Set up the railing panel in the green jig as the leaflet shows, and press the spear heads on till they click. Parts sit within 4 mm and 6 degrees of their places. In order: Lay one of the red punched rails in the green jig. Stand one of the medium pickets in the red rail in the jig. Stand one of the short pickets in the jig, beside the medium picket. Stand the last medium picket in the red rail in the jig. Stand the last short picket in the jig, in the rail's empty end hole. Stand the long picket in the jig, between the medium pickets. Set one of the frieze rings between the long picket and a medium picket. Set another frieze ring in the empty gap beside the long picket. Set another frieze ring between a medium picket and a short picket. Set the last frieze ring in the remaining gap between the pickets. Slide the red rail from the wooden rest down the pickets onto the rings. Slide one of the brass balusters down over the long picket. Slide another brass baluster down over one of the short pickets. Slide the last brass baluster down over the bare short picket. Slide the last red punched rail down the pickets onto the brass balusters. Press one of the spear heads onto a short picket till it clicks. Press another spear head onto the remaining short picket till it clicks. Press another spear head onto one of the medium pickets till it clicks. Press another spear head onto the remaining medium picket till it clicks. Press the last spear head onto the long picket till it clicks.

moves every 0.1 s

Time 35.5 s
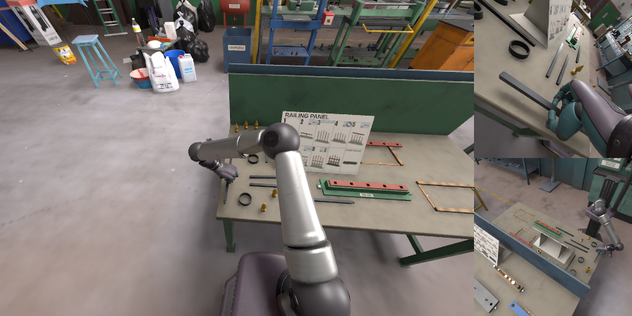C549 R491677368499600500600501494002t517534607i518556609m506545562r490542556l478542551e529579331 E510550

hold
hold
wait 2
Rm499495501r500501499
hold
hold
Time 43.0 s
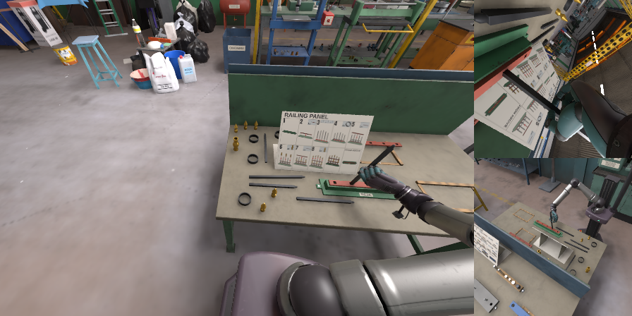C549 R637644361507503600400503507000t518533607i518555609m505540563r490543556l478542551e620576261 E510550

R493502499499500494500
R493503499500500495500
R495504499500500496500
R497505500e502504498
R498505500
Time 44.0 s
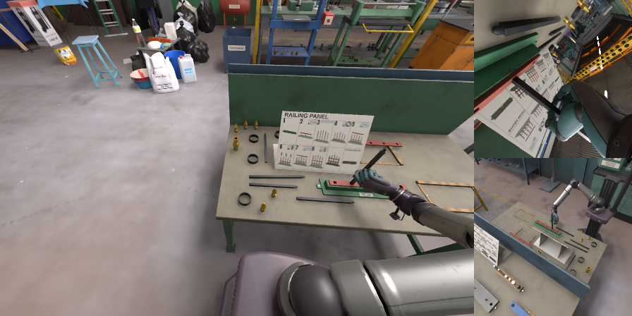C549 R635649361508503600401510507000t519533607i518555609m505540563r490543556l478542551e621577261 E510550

R499505499
R499506499
R499506499
R498506499
hold
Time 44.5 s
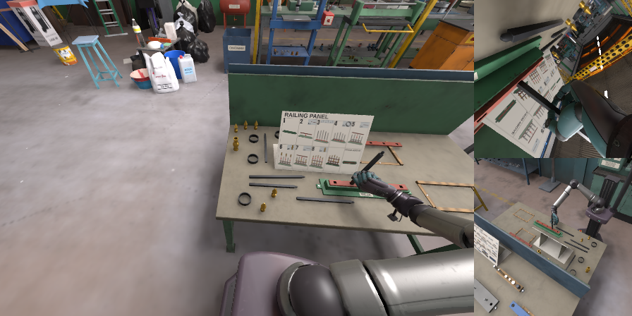C549 R635652361508503600401510507000t519533607i518555609m505540563r490543556l478542551e622579261 E510550

hold
hold
R499499499t501516490i504483488
Rt500505497i501494497
Rt500499500i500501500
Rt500496500i500503500
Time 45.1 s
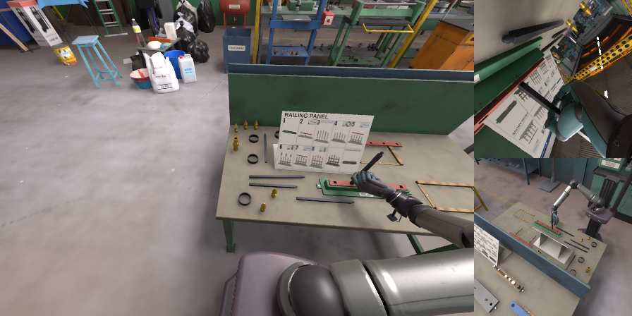C549 R635652361508503600401510507000t519533607i518556609m505540563r490543556l478542551e622580262 E510550

Rt500494500i499507500m500500501r500500501
Rt499490499i499512498m500501505r500499502l500500503
Rt499497499i499509498m501500506r500498506l501498505
Ri499504499m501501506r500499504l501497506
Rm500502505r500499507l500499503
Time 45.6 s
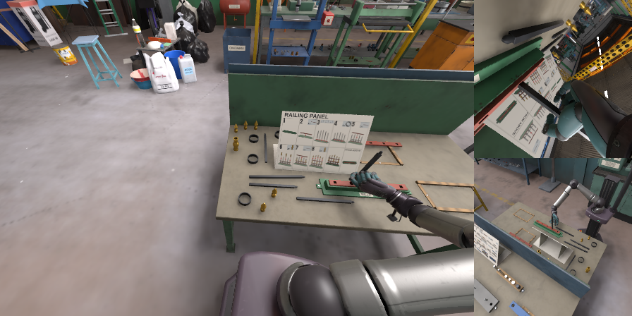C549 R635652361508503600401510507014t518526607i517568607m506541570r490541561l479540556e622579262 E510550

Rt500501500i500499500m500503504l500500502
Rt500501500m500502503r500499503l500500502
Rr500500502
Rr500500501
Rl501500501
hold
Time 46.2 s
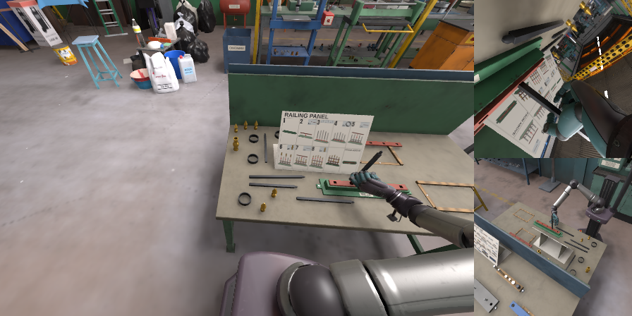C549 R635652361508503600401510507013t518527606i517567608m506544574r490540566l479540559e622579262 E510550

R499499496l501499501
R499499492
R498499485
R498499480
R497498477
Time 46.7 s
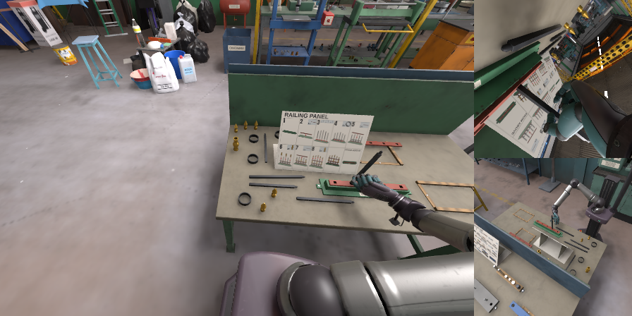C549 R635652356508503600401510507013t518527606i517567608m506544574r490540566l479539560e621578259 E510550

R497498478
R498498482
R498499487
R498499492
hold
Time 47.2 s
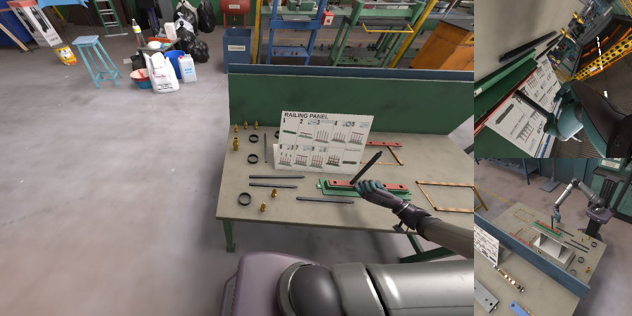C549 R635652350508503600401510507013t518527606i517567608m506544574r490540566l479539560e620576256 E510550

hold
hold
hold
B500505500
B498517500
B497534500
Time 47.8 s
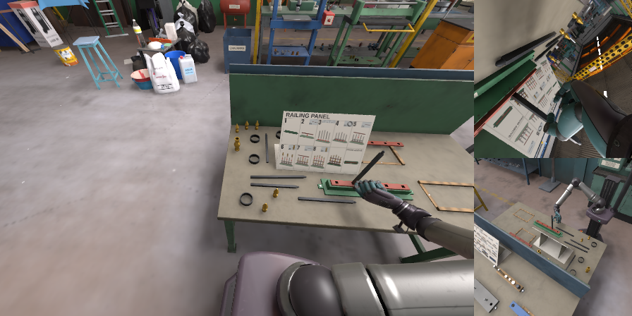C549 R634652350508503600401510507013t518527606i517567608m506544574r490540566l479539560e620576256 E510550

B496547500
B495553500
B495552500
B496543500
B498528500
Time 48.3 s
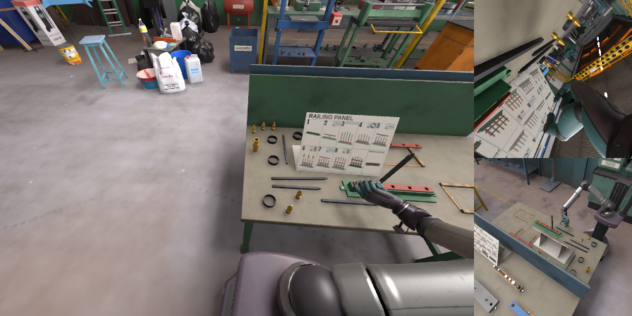C549 R635652350508503600401510507013t518527606i517567608m506544574r490540566l479539560e623576255 E510550

B499511500
hold
hold
hold
R498499500
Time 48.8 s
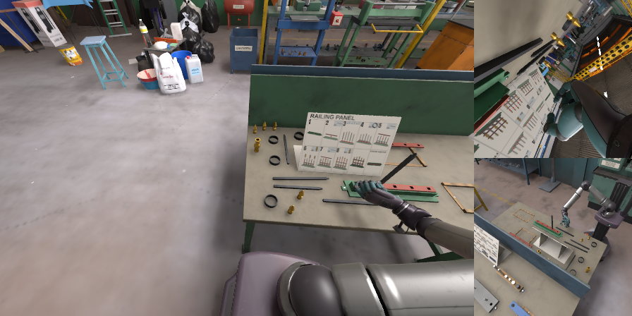C549 R634652350508503600401510507013t518527606i517567608m506544574r490540566l479539560e620576256 E510550

hold
hold
hold
E490499
E465496
E431492
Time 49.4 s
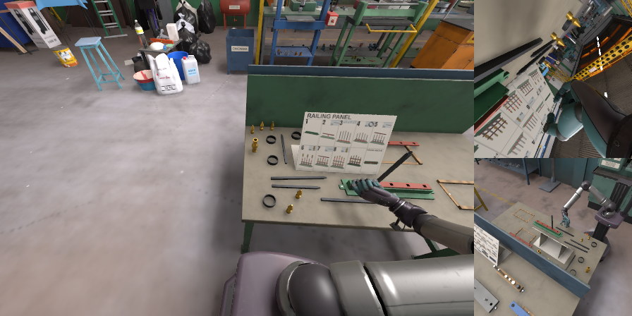C549 R632652352506503600401510505013t518527606i517567608m506544574r490540566l479539560e620576258 E509550

E400489
E381487
E381487
E399489
E433492
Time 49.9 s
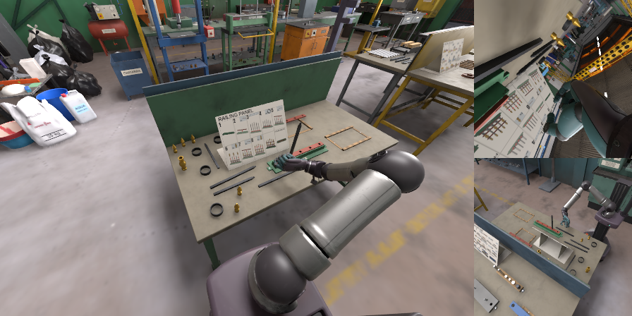C545 R545653404450503587414510450013t518527606i517567608m506544574r490540566l479539560e586577318 E476546

hold
hold
hold
hold
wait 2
R498496499499501501500
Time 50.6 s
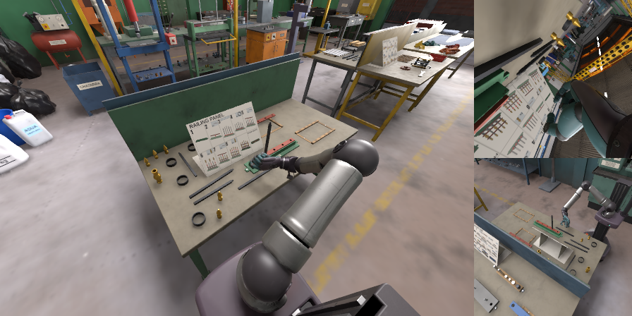C545 R523654408440503580421510440013t518527606i517567608m506544574r490540566l479539560e575578328 E469545

R495491499498502503500
R491482498495505506500
R486473499493508508500
R480461500490513512500
R473453501487516515500
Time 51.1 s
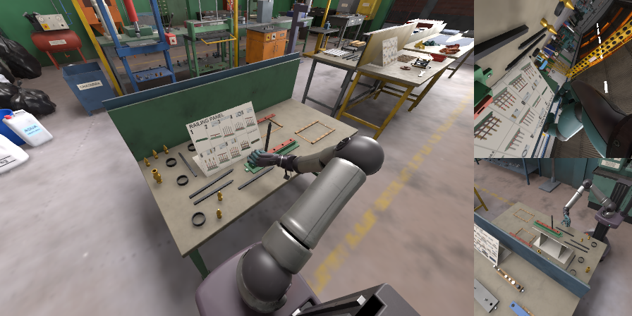C545 R520647408445504584416500445013t518527606i517567608m506544574r490540566l479539560e573572325 E469545

R466445502484520517500e486462474
R461443504482523518500
R457444506480525519500
R453448507480526518500
R451456508480527517500
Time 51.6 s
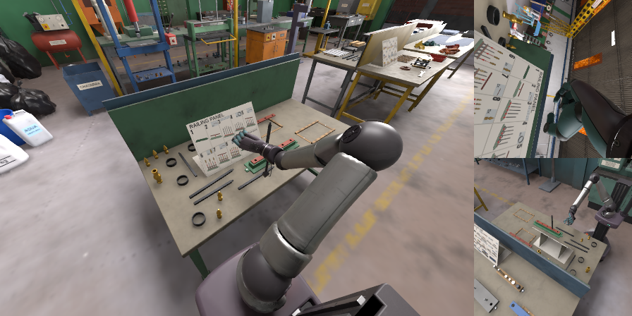C545 R506625412471516594408467478013t518527606i517567608m506544574r490540566l479539560e564554314 E469545

R450463508481527515500
R450472508483526514500
R450479507484526513500e436471493
R451484506485525513500e430475494
R451487504486525512500e434481496
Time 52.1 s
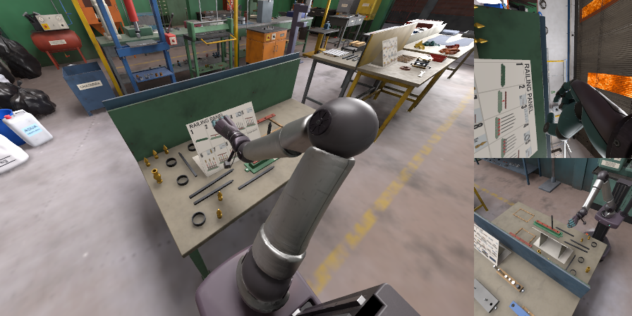C545 R485612416505541591420447528013t518527606i517567608m506544574r490540566l479539560e540541310 E469545

R451490503487525512500
R450495501486526513500
R449500500486527514500
R447504498485527516500
R445510496484529517500
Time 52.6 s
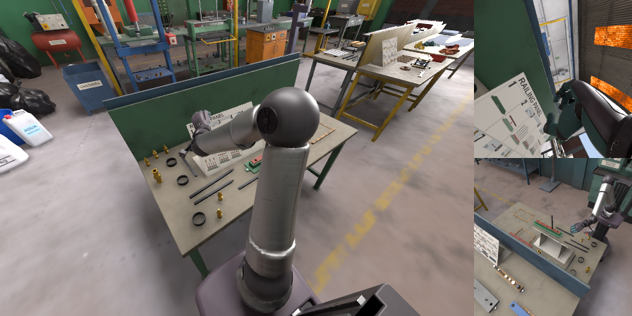C545 R464611417526562574450443565013t518527606i517567608m506544574r490540566l479539560e520539314 E469545

R445515494483530518500
R446521493482530519500
R450526493483530520500
R455529494483530520500
R460533497484530520500
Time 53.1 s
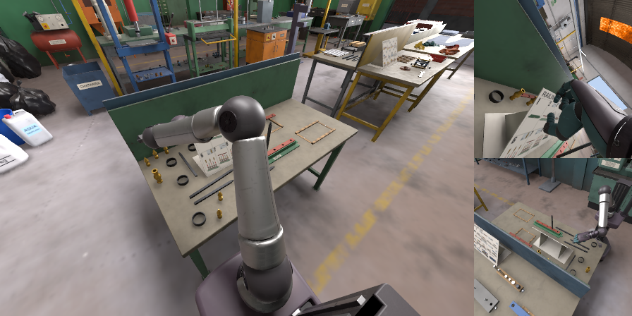C545 R442621413530585543500455589013t518527606i517567608m506544574r490540566l479539560e502551330 E469545

R466537501485531520500
R472540506486531519500
R478544512487532519500
R484545518488532518500
R491546523490531517500
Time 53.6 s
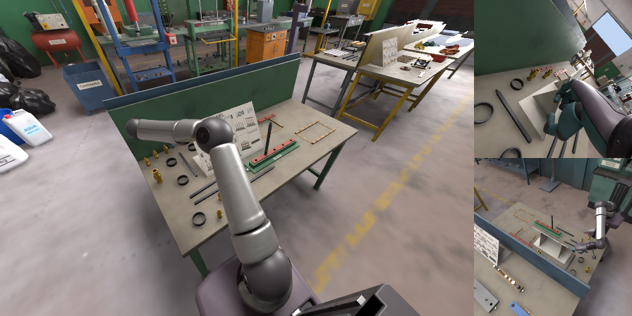C545 R429639415516598512551482584013t518527606i517567608m506544574r490540566l479539560e485573342 E469545

R496542524493528514500
R500536523495524511500
R502528520497519508500
R503519515498513506500
R503512509499508504500
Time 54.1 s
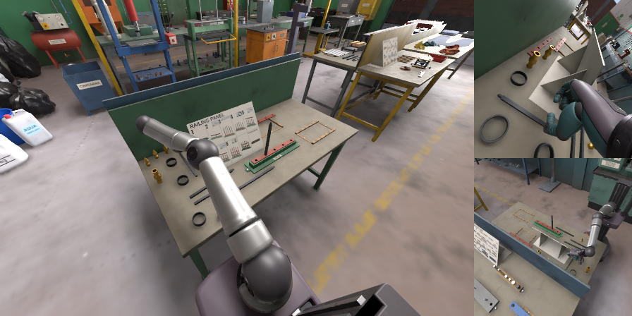C545 R428654423502600500577498564013t518527606i517567608m506544574r490540566l479539560e474594347 E469545

R503505504
hold
hold
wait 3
R503499500
hold
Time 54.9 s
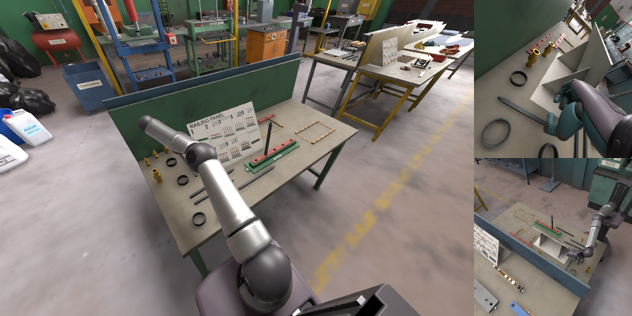C545 R428656425500600500580500560013t518527606i517567608m506544574r490540566l479539560e473597347 E469545

hold
R502499500
hold
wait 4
R502504499
R502510499
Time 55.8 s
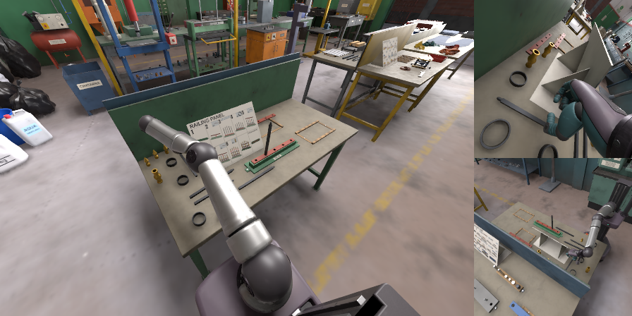C545 R428656426500600500580500560013t518527606i517567608m506544574r490540566l479539560e474597348 E469545

R502522498
R502531498
R503540498
R503543498
R502542498
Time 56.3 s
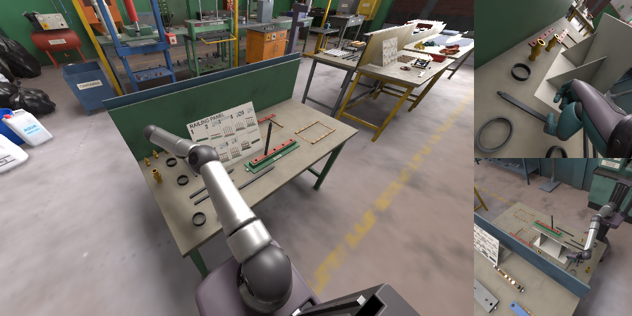C545 R429669425500600500580500560013t518527606i517567608m506544574r490540566l479539560e475601349 E469545

R502538498
R501533498
R501528499
R501525499
R501522499
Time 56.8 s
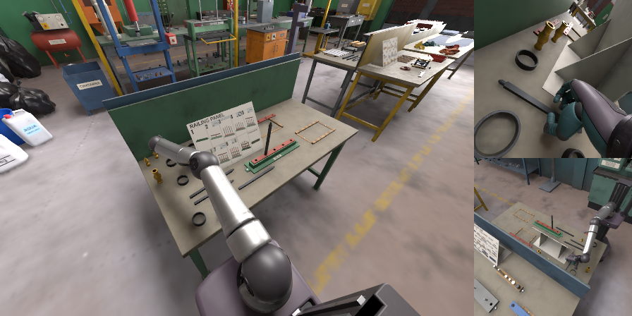C545 R429684425500600500580500560013t518527606i517567608m506544574r490540566l479539560e474609350 E469545

R501517499
R501511500
hold
hold
hold
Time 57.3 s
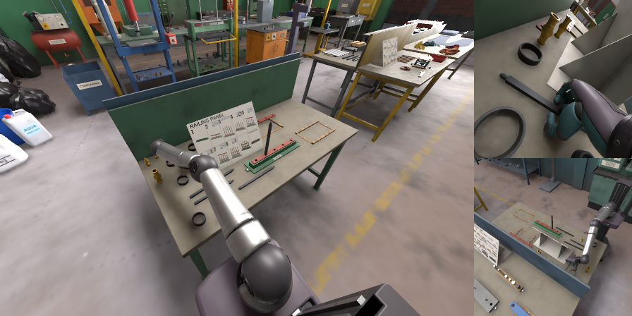C545 R429689425500600500580500560013t518527606i517567608m506544574r490540566l479539560e473613350 E469545

Rt500505500i501495500
hold
Ri501495500
Ri500495500
Rt500501500i500495500
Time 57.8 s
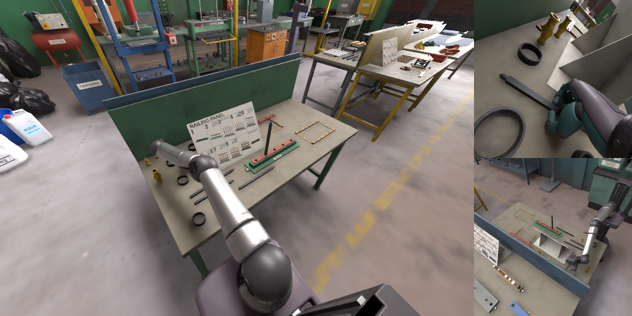C545 R429689425500600500580500560005t518532607i518560608m506544574r490540566l479539560e473613350 E469545

Rt500502500i500495500
Rt500503500i501495500
Rt500499499i500499499
Rt501508495i502492495m500500499r500500498l500501499
Rt502517490i503485489m500500497r500500497l500500497
R501499499t503522487i504480486r500500497
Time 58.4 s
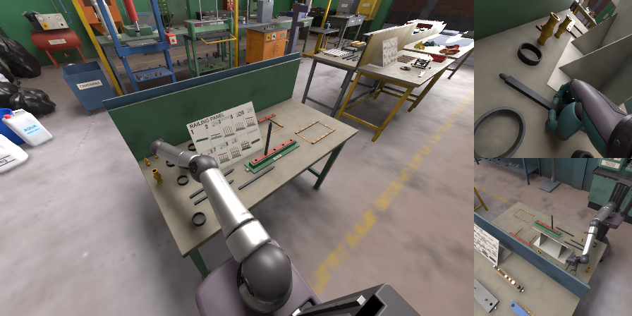C545 R429689425500600500580500560001t518534606i519557608m506544573r490540565l479539558e473613350 E469545

Ri504480485m500500497r500500497l501500497
Rt502522486i504478485m500500497r500500497
Rm500500497r500500497l501501498
Ri505478484m500500497r500500497l500500498
hold
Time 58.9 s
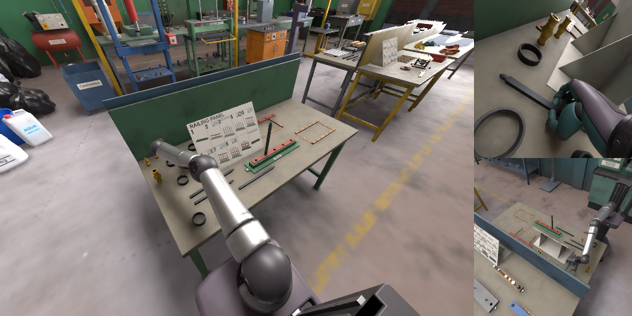C545 R429689425500600500580500560001t517534607i519557609m506544567r490540560l479540554e473612350 E469545

R501499499t503523485i505478483m500500497r500501497l500500498
R501495499
R501489499m500500497l500501498
R502478499501500500500
R502470499m500501498r500501499l500501499
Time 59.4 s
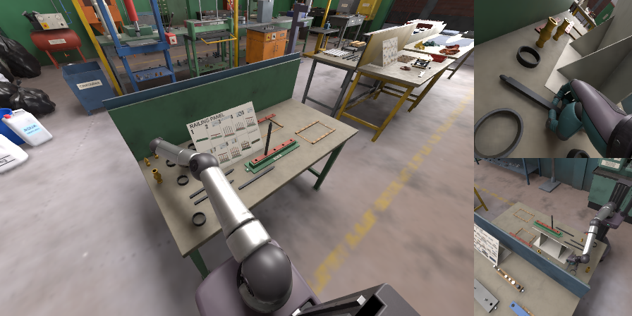C545 R429685425500600500580500560001t517535607i518557609m506544564r490541557l478540552e473610350 E469545

R502470499
R501476499
R501485499r499501499l500501499
hold
R501497499
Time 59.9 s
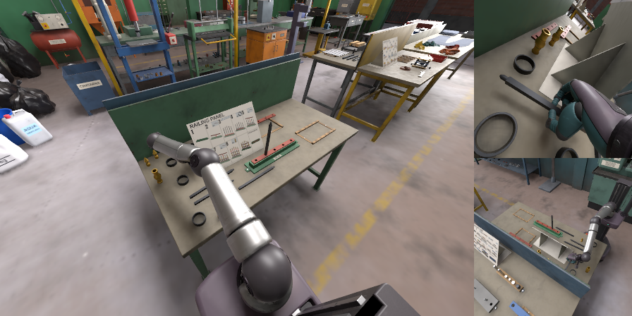C545 R429678424500600500580500560001t517535607i518557609m506545563r490542556l478542551e475605350 E469545

hold
hold
Ri505478482m499496501r500501500
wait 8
R500495497501499500500
R499490495
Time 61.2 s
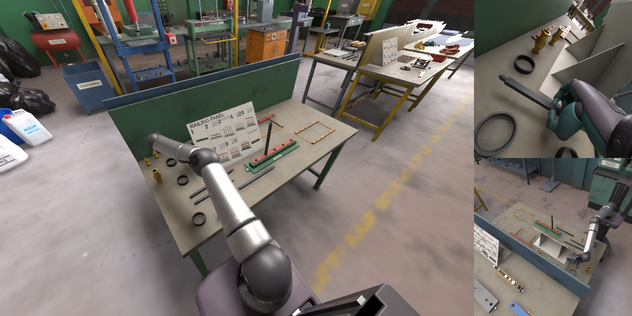C545 R429677424500600501580499560000t517535607i519557609m505541564r490543556l478542551e475605350 E469545

R497480490503497501500
R495471485505496502500
R493459478508494504500
R493450474510493506500
R496442471513492509500
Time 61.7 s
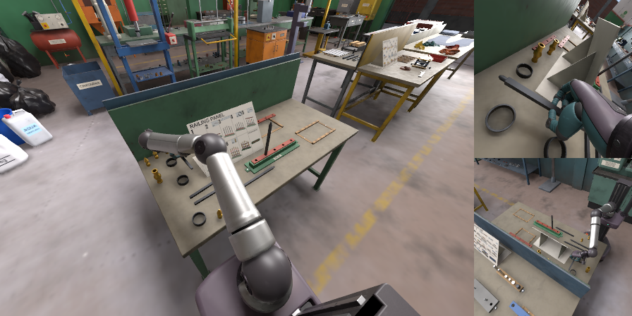C545 R426663417495599511575496566000t517535607i519557609m505541564r490543556l478542551e481589349 E469545

R501438470515492511500
R510436472517492515500
R519438475518493518500
R531443480520495521500
R541449484521497523500
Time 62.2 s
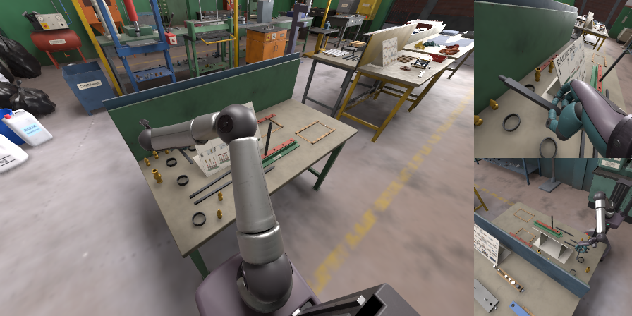C545 R429639408473590533570495572000t517535607i519557609m505541564r490543556l478542551e501560338 E469545

R551457490521499524500
R558465495521500525500
R564474501519502523500
R568482504518503522500
R570489508517504519500
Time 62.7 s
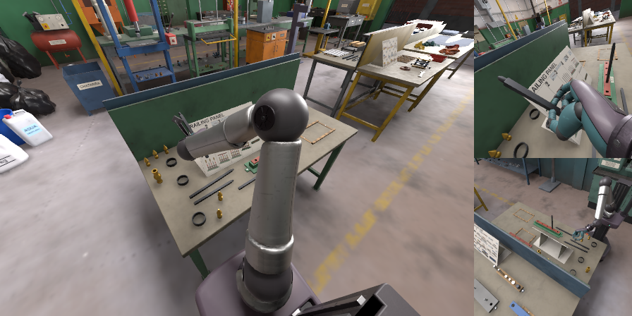C545 R455623409445558559572497569000t517535607i519557609m505541564r490543556l478542551e520542319 E469545

R570494510516505517500e531495487
R570498512515506515500e532502498
R569502513514506513500e535508505
R569506513513506511500
R568509514513505510500
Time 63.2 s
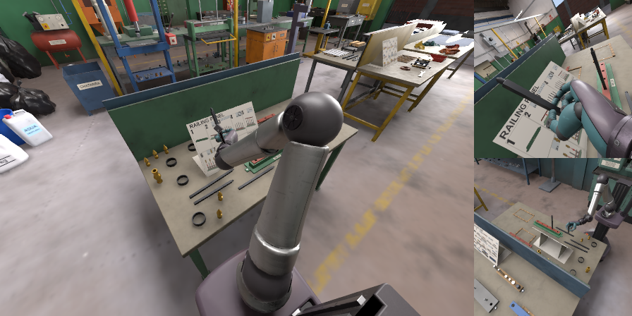C545 R484622415441533574578498563000t517535607i519557609m505541564r490543556l478542551e534543317 E469545

R568512514512505509500
R567516515512504508500
R566520515511504508500
R564524515510503509500
R558527513509502509500e548542518
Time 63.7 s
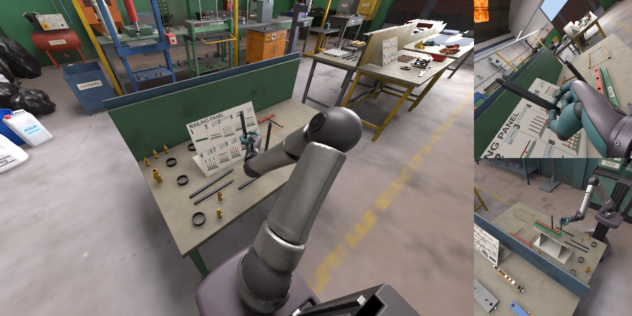C545 R512630422443513581582499558000t517535607i519557609m505541564r490543556l478542551e551554325 E469545

R550530511508501509500e545544517
R539530508507501508500
R529529506505500506500
R517525503503500504500
R509521501
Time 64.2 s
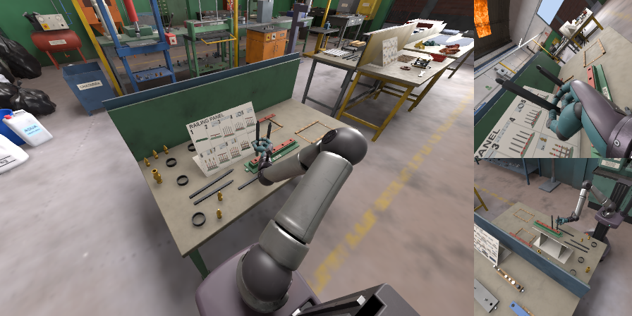C545 R526641425443501582582502557000t517535607i519557609m505541564r490543556l478542551e566571331 E469545

R503514499
R500509499
hold
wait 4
R499498498
hold
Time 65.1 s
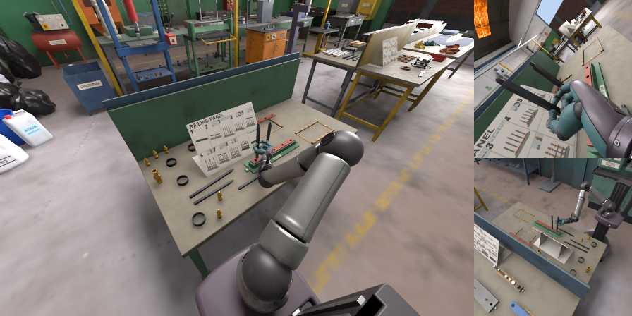C545 R527646425443500582582502557000t517535607i519557609m505541564r490543556l478542551e567575333 E469545

hold
R499499498
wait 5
R499499498
R497500497500502500500
R496502496
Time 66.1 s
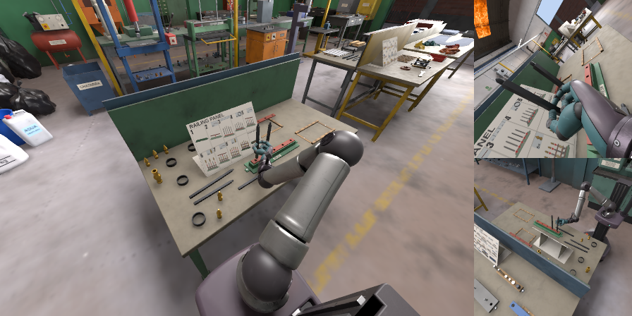C545 R527646425443500582582502557000t517535607i519557609m505541564r490543556l478542551e567575333 E469545

R495503495500503500500
R496503495500503500500
R497502496
R498503497
R499504498
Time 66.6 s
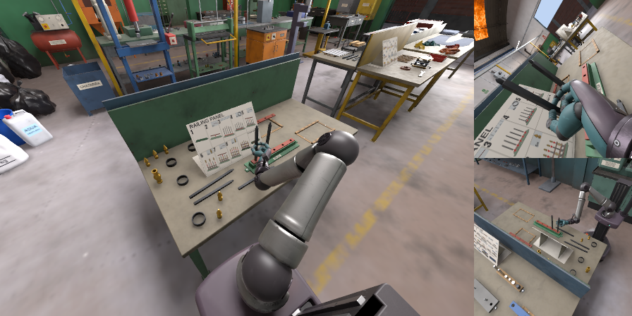C545 R525647424446500584584502554000t517535607i519557609m505541564r490543556l478542551e566577335 E469545

R501504499500500501500
R503503500499500503500
R505502501498500504500
R505502501497500504500
R503504501498500503500
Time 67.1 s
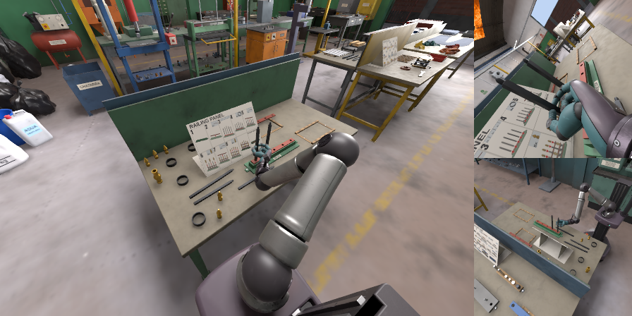C545 R526649424446500584584506554000t517535607i519557609m505541564r490543556l478542551e567578335 E469545

R502505500498500502500
R501506500
R501505499
R500506499
R499506498
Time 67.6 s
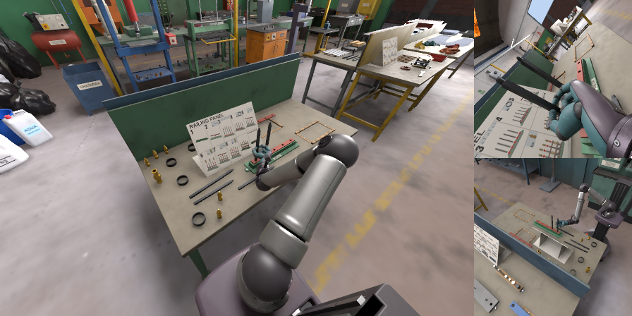C545 R527652425446500584584509554000t517535607i519557609m505541564r490543556l478542551e568580336 E469545

R499506499
R500506499
R500506499
R500506498
R499506498
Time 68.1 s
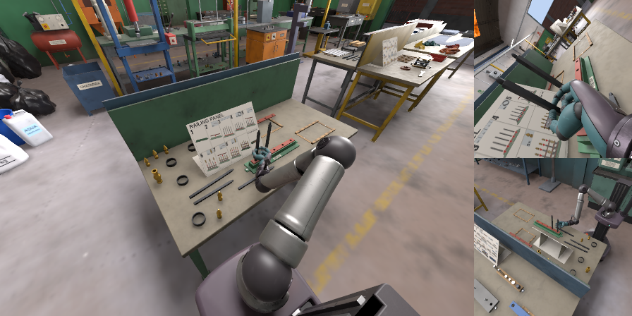C545 R527656425446500584584509554000t517535607i519557609m505541564r490543556l478542551e568583337 E469545

R500506498
R500505499
hold
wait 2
Rt503515492i503485490
Rt500503499i500497499
